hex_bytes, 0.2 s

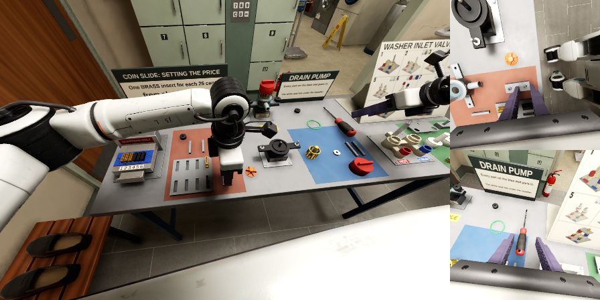R 515 351 451, -10 80 59, 99 0 16, 58. L 6 406 223, 0 100 0, 12 0 -99, 28. Base. Head -13 52. Camera 451, 0 78 62, 100 0 0

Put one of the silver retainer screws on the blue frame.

79880A8E28008008008BE800800800800800800C8F800800800800800
